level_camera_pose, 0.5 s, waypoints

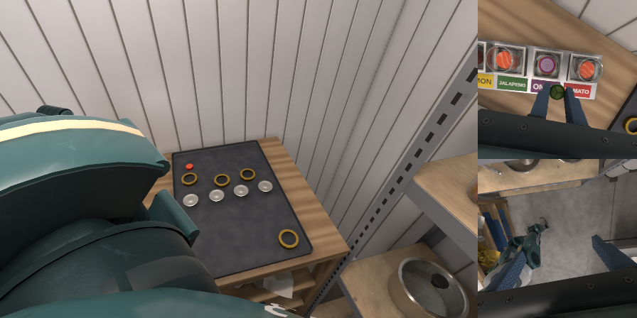R 339 198 -357, 0 100 0, 35 0 -94, 110. L -469 494 515, -14 97 22, 86 1 51, 24. Base. Head 50 42. Camera 636, 0 67 74, 100 0 0
R585549161500600500535500406110 L383624379486597522586501551024 B500500500 E500500

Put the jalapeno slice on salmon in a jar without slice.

R585550161 L356626370485597521581500559022 E499500
